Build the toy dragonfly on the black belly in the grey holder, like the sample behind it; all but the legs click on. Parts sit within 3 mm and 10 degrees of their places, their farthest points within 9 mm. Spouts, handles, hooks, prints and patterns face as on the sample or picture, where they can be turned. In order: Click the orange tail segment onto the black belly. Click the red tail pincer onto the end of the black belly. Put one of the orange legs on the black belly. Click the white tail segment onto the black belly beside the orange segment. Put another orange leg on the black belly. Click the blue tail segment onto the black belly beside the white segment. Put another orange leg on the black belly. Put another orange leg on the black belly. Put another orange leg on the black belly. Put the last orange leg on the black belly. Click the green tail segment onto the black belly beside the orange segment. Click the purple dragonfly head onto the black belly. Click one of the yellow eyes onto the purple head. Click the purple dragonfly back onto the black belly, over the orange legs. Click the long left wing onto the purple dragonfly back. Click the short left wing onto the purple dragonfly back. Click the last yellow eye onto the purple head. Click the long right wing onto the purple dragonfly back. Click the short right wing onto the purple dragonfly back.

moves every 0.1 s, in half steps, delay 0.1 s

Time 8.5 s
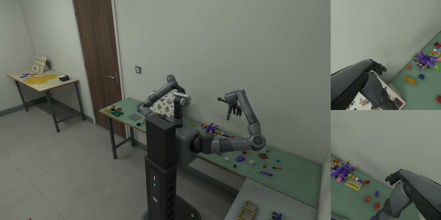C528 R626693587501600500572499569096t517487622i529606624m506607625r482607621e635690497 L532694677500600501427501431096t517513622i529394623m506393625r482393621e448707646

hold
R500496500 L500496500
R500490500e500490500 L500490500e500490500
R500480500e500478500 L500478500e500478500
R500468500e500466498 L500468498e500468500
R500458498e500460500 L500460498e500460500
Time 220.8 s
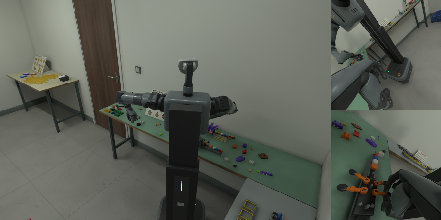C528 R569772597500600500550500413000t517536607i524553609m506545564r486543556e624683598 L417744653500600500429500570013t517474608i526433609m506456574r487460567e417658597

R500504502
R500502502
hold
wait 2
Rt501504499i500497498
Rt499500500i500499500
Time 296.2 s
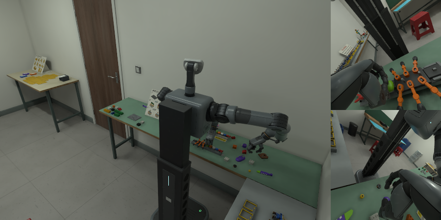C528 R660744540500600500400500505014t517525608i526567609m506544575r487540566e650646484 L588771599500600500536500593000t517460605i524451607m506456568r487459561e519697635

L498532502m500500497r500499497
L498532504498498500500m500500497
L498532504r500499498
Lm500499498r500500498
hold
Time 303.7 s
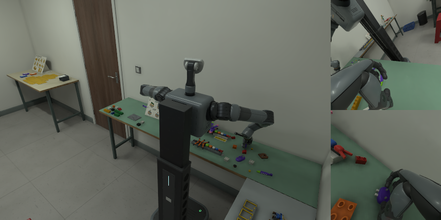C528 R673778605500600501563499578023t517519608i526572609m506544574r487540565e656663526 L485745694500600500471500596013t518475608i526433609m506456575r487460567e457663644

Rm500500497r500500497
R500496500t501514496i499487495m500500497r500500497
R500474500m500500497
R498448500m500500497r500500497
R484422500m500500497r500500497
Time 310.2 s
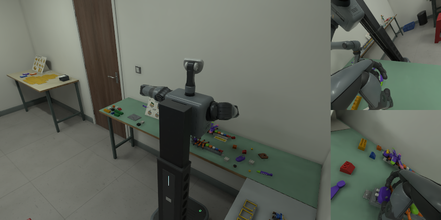C528 R565770616500600501576500565024t516519607i526573607m506545564r486543556e619678575 L484745694500600500471500596013t518475608i526433609m506456575r487460567e457663644

R502494498t500497502i500503501
R500488500t500496502i500504503m500499502r500499502
R500482500t500496503i500504504m500500506r500498506
R500486500t501497502m500498507r500497507
Ri500502501m500499507r500498507
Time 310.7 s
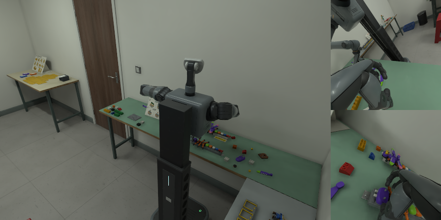C528 R565768616500600501576500565030t516514609i527578610m506544566r487542558e620677575 L485744694500600500471500596013t518475608i526433609m506456575r487460567e457663644

Rm500500505
Ri500501500m500501504r500500503
R500496500t500503498i500497498r500500502
R502474498500502500500t500508498i499492498
R508450494500506500500t500509499i499494500
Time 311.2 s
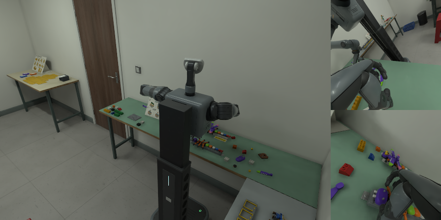C528 R565767616500600501576500565032t517513610i527579611m506544574r487540566e620676576 L485744694500600500471500596013t518475608i526433609m506456575r487460567e457663644

R526440474500524500500t500503500i500497499m500500499r500500499e524462502
R549444451500546500500t500500499i500498499m500500501r500501500e526454502
R567462433498562500500t500502499i499494499r500501500e530458496
R579480423498572498500m500500501r500500501e536472484
R583492419498576498500t500504500e544488469
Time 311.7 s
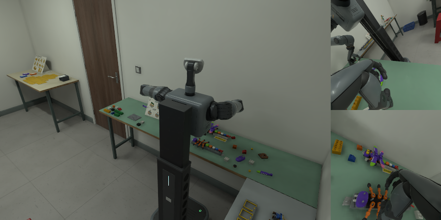C528 R574754607499600501592500540022t517520608i526572609m506544575r487541566e627666575 L485745694500600499471501596013t518475608i526433609m506456575r487460567e457663644

R583498419498578500500t500503500e548490461
R583502417498578500500e555496447
R583502419498578498500t501504499i500494498m500500498r500500498e555486445
R581502417498578498500t500500499i500501500m500500499r500500499e559484433
R583500419498578498500t500502499i500497499
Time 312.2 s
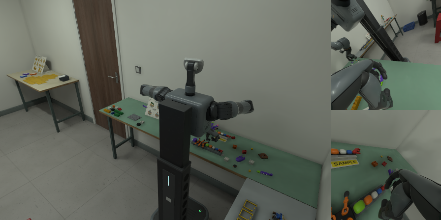C528 R596753586500600501596500471014t517525608i526567609m506544575r487540567e640663564 L485745694500600499471501596013t518475608i526433609m506456575r487460567e457663644

R581500419498576500500t499499501i500503501m500500501r500500501
R581502419500576500500t500500501
R581502419500576500500
R581500419498576500500
R579500421498576500500
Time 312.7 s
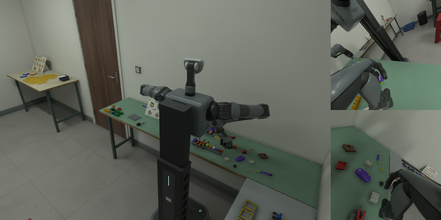C528 R618753564500600501553501415014t517525608i526567609m506544575r487540567e655658537 L485745694500600499470501596013t518475608i526433609m506456575r487460567e457663644

R579502421500576500500
R581502421500576500500
R581506421500576500500
R579522423500574500500
R575542427498570500500
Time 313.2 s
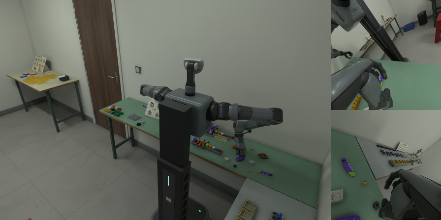C528 R640754543500600500485500401014t517525608i526567609m506544575r487540567e657650506 L485745694500600499471501596013t518475608i526433609m506456575r487460567e457663644

R557564443498552500500
R538576464500534500500
R518570482502516500500
R506556494502506500500
R500534500
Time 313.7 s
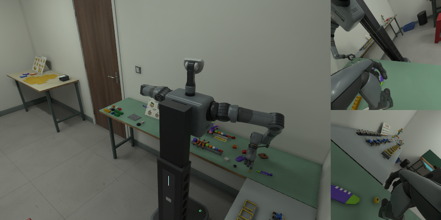C528 R653770529500600500445500416014t517525608i526567609m506544575r487540567e656655500 L485744694500600500471500596013t518475608i526433609m506456575r487460567e457663644

R498516500
R500506500
hold
hold
hold
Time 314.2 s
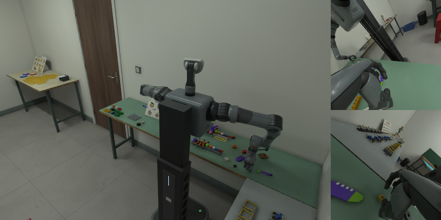C528 R653775529500600500445500417014t517525608i526567609m506544575r487540567e656659501 L485745694500600500471500596013t518475608i526433609m506456575r487460567e457663644

R500510504498500498500
R500520506
R500522504
R500518500
R500514500
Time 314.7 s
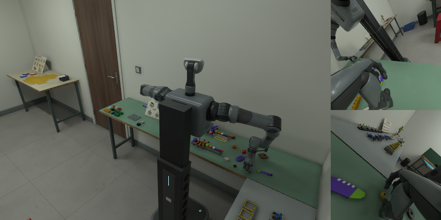C528 R653778530500600499445500417014t517525608i526567609m506544575r487540567e656662503 L485745694500600500471500596013t518475608i526433609m506456575r487460567e457663644

R500512500
R500510500
R500510500
hold
hold
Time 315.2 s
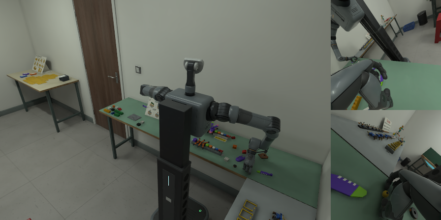C528 R653781530501600499445500417014t518526607i526567609m506544575r487540567e655664505 L484745694500600500471500596013t518475608i526433609m506456575r487460567e457663644

hold
Rt500505500i500495500
hold
hold
Ri500495500
hold
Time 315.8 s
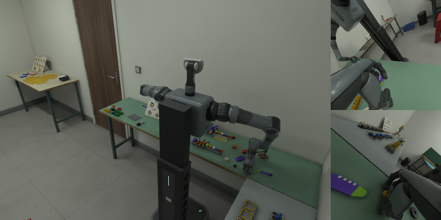C528 R653781530501600500445500417008t518529607i525563608m506544575r487540567e655664505 L484745694500600500471500596013t518475608i526433609m506456575r487460567e457663644

Ri500496501
Rt500502501i500496501
Rt500499500i500499500
Rt500502499i500497498m500500498r500500498
Rt501505498i500495497m500500497r500500497
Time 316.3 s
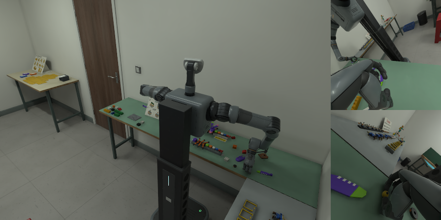C528 R653781530501600499445500417006t518530607i525559609m506544575r487540567e655664505 L484745694500600500471500596013t518475608i526433609m506456575r487460567e457663644

hold
Rt501506499i500495498m500500497r500500497
Rt501506499i500495498m500500497r500500497
Rm500500497
Ri500494498m500500497r500500497
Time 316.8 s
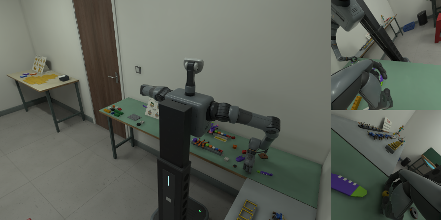C528 R653781530501600500445500417004t517531606i525558608m506544570r487540562e655664505 L484745694500600500471500596013t518475608i526433609m506456575r487460567e457663644

R500488498
R498462500m500500497r500500497
R496432506
R488408512
R468402528500498500500t501507498m500500497r500501498
